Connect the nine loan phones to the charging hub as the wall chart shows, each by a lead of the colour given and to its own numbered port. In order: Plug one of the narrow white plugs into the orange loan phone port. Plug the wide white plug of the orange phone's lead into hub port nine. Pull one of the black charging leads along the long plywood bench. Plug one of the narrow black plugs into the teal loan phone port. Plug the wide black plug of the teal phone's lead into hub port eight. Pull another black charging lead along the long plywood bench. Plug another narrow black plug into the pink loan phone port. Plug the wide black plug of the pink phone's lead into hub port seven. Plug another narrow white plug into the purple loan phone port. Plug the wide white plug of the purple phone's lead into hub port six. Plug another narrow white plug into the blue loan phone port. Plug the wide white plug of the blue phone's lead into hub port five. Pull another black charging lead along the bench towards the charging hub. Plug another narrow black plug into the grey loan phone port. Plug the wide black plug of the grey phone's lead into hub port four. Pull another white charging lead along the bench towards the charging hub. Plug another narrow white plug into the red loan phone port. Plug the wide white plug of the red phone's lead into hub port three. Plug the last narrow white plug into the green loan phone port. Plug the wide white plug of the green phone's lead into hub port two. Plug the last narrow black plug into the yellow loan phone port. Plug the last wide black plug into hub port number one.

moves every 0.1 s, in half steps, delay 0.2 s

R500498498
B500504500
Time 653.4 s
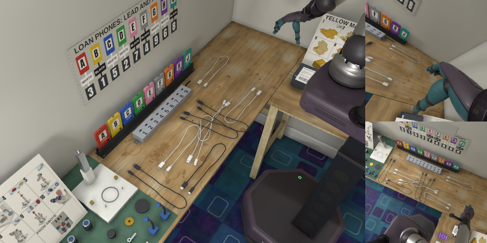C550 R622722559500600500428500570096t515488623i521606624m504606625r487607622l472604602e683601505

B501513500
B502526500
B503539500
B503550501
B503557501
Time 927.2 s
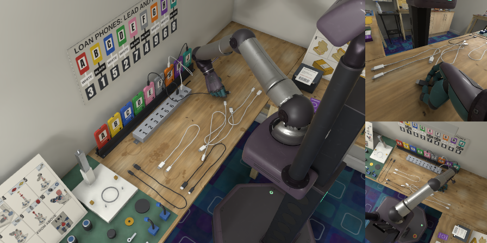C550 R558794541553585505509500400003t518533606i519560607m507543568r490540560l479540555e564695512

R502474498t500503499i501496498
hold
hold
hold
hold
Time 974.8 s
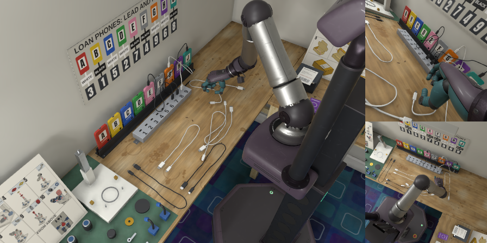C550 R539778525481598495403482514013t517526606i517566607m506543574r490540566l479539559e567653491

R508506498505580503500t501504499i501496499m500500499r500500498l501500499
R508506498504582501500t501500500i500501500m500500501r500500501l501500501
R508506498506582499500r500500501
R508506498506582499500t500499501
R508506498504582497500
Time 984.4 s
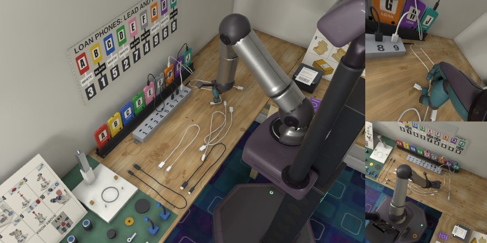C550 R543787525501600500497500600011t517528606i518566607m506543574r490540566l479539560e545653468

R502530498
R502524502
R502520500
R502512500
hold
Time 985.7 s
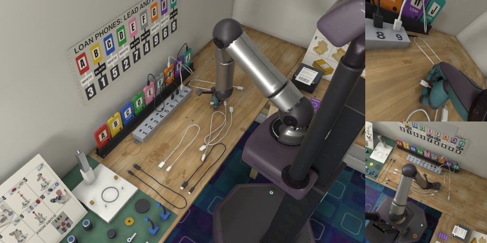C550 R544797525500600500497500600011t517528606i518565608m506543574r490540566l479539560e541661475

hold
hold
hold
Rt500505500i500495500
hold
Ri500494500
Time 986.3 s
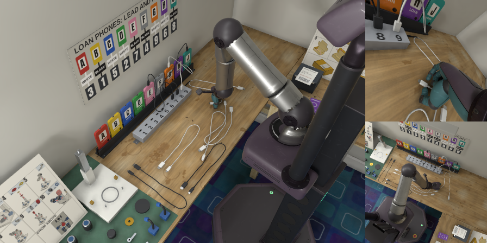C550 R544796525501600500497500600011t517528606i518566608m506543574r490540566l479539560e542660474

Ri501494500
Rt500501500i501494500
Rt500502500i501494499
Rt500503500i500497499
Rt500500499i500498498m500500499r500500499l500500499
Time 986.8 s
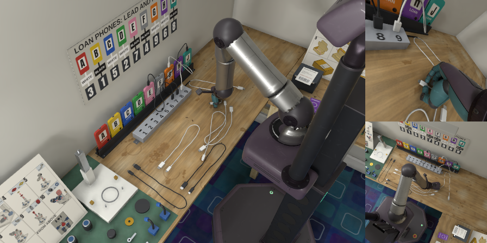C550 R544796525501600500497500600001t517533606i519557609m506543574r490540566l479539560e542660474

Rt501500499i501497498m500500497r500500497l500500498
R502504500l500500497
R502506500t500503499m500500497r500500497
R502508500t500502499i500497499m500500497r500500497l500501498
R502510500
R502512500
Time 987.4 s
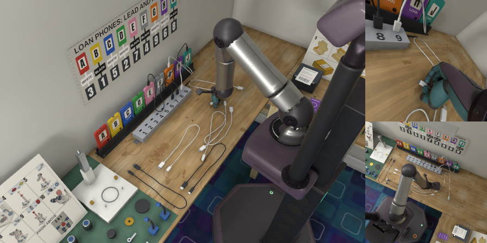C550 R544796525501600500497500600001t518533606i519556608m506543571r490540563l479539557e542660474

hold
hold
R502508500
hold
hold
R502506500t500504499i501494498m500500499r500501499l500500499
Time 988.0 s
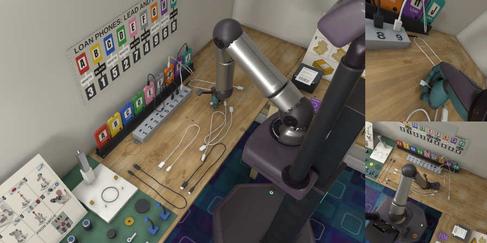C550 R544797525500600501497499600001t518534606i518557608m507543569r490540561l478540556e541661475

R502504500t500506497i501492496m500501498r500501498l500500498
R502498500t501507497i502491496m500500497r500501497
R502492500m500500497l501501498
R502482500m500500497r500501498l501501498
R502472500t500507496r500501498l500501498
R502462500
R502458500m500501498r499501498
R502466500
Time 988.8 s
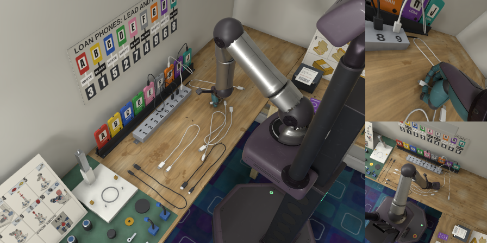C550 R544795525501600500497500600001t518534606i520556609m507544564r490542557l479541552e542659473

hold
hold
hold
hold
R511494504506478501500
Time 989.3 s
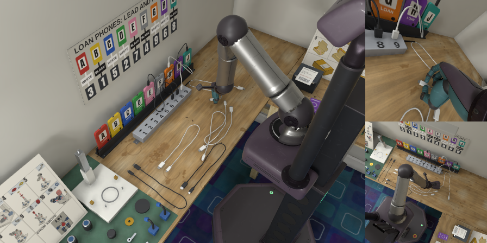C550 R544789525501600500497500600001t518534606i520556609m507545563r489543556l478542552e544654469

R516490507511454502500
R522488510515432503500
R520490510518422507500
R520494510518418511500
R520496508517416513500
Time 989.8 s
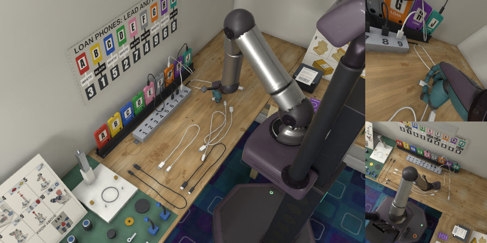C550 R546788527500600505478496597001t518534606i520556609m507545562r489543556l478542552e552652478

R524498508513416514500
R526500507511414514500e604524574
R528502509509414515500e594528563
R528502509507414513500e580530554
R530504508502414510500e562532545
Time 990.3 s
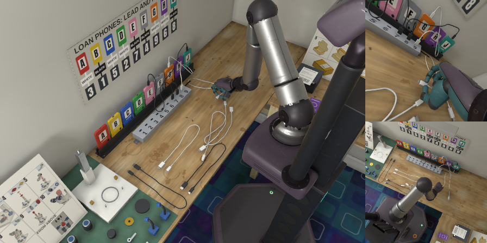C550 R549787529488598513429482569001t518534606i520556609m507545562r489543556l478542552e573654495

R532504510501412506500
R532506510498412502500
R532508510498412498500
R532508508499414494500
R532508508500414490500
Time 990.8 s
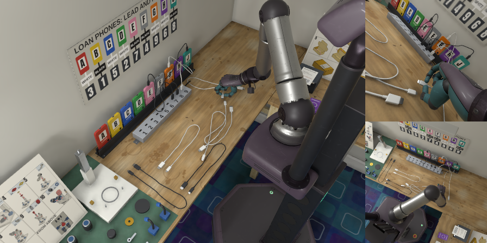C550 R554788532476597505404475516001t518534606i520556609m507545562r489543556l478542552e585661504

R530508508502414487500
R530510508504414487500t501506497i501491494l500500499
R528510509507416484500
R526510509511416484500
R526512509513416483500
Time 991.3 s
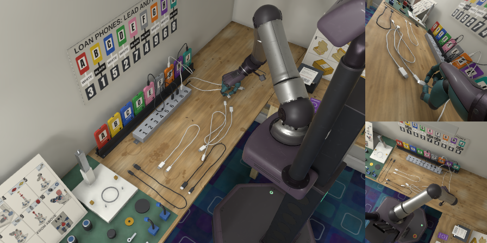C550 R560789533483598493411481458001t518534606i520556609m507545562r489543556l478542551e580669508

R524514508515420485500
R523520506516432487500
R517524505515448491500
R513522504509468494500
R506516501506484497500
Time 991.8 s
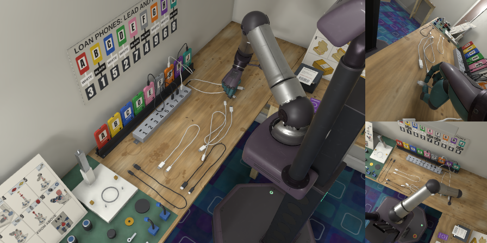C550 R566793535497600496447495415001t518534606i520556609m507545562r489543556l478542551e570674508

R502508500
hold
hold
hold
Rt500503498i500495497
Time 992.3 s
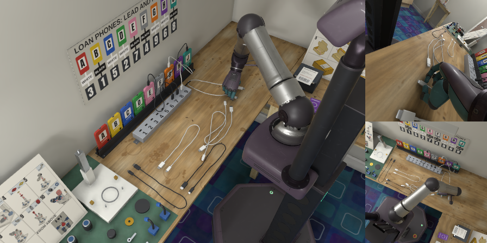C550 R567796536500600500460500408001t518534606i520556609m507545562r489543556l478542551e567676508

Rt500501500i500499500
Rt500498500i500502500
Rt500495500i500504500
Rt500491501i499511500m500499503r500499502l500499501
Rt499494501i498509499m500499507r501497503l501498505
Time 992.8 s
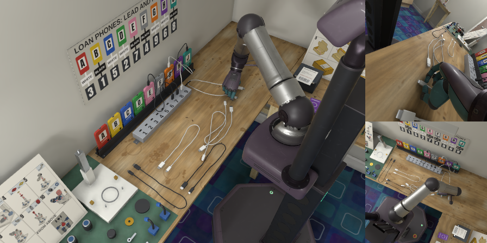C550 R567796536500600500460500408002t518534606i520556609m507545562r489543556l478542551e567676508

Rt499499500i498505499m500498507r500498506l501499504
Rt500502499m500499507r500499504l501498504
Rm500500505l501499504
Rr500500502l501499504
Rm500501502r500500502l500501503
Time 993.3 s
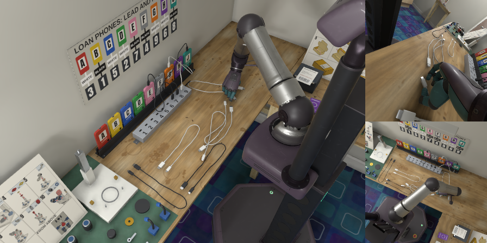C550 R567796536500600500460500408012t517527607i518566608m507543570r490540561l478540555e567677508

Rr500500502l500500502
Rr500500502l500500501
Rr500500502
Rr500500502
hold
R502500498
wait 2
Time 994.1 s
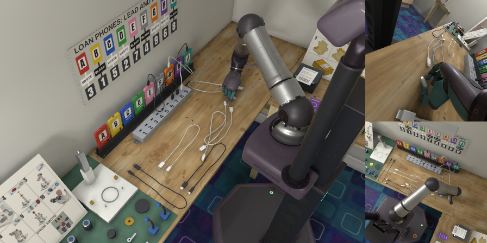C550 R567796536500600500460500408011t518528606i518566608m507544574r490540566l478539560e567677508

R500476498
R500454498
R500434498e508454480
R502432498
R502450498
R502472498
hold
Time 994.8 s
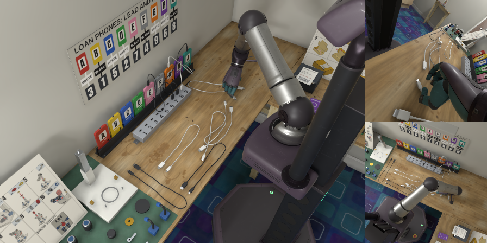C550 R567788536500600500460500408011t518528606i518566608m507544574r490540566l478539560e568670505

hold
hold
R500498500500520500500
R500498500500542500500
R502498500500558500500
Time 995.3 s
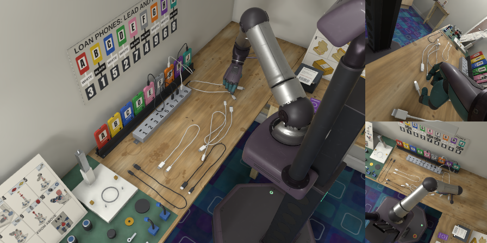C550 R567784535500600500459500409011t518528606i518566608m507544574r490540566l478539560e568668504

R504498499500564500500
R502498500500566500500
R502498500500566500500
R504500499500566502500
R504500499500564502500
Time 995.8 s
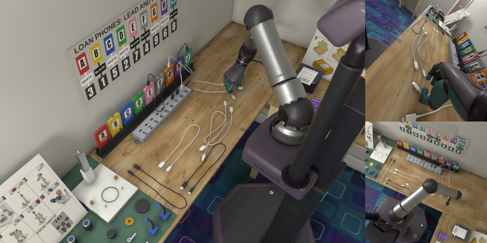C550 R567784536500600500427500432011t518528606i518566608m507544574r490540566l478539560e572665503

R504498499500546500500
R502498498
hold
hold
hold
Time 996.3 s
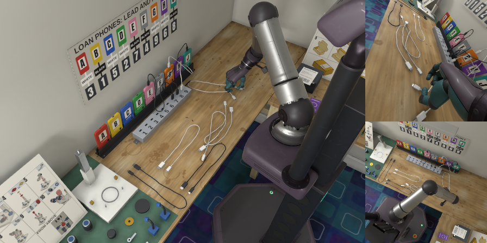C550 R568784536500600500408500460011t518528606i518566608m507544574r490540566l478539560e575662502

R500522500502498502500e507516515
R500544502502496502500e507532525
R503554504500494500500
R502550502500496500500
R502538500
R500530498
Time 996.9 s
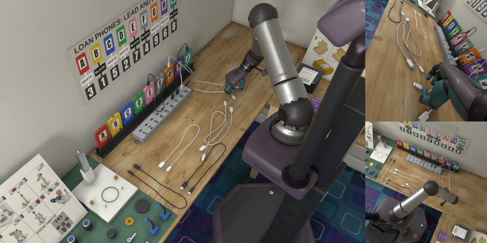C550 R568789536500600500409500459011t518528606i518566608m507544574r490540566l478539560e575665505

R502524498
R500520498
hold
hold
hold
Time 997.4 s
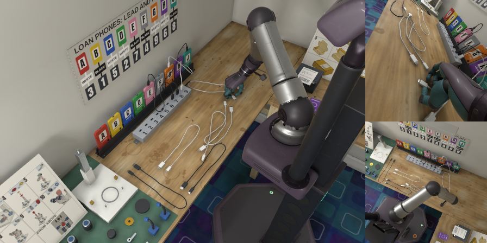C550 R568796536500600500409500458011t518528606i518566608m507544574r490540566l478539560e575670508

R502500500t500505500i500496500
hold
Ri500496500
Ri501496501
Ri501496501
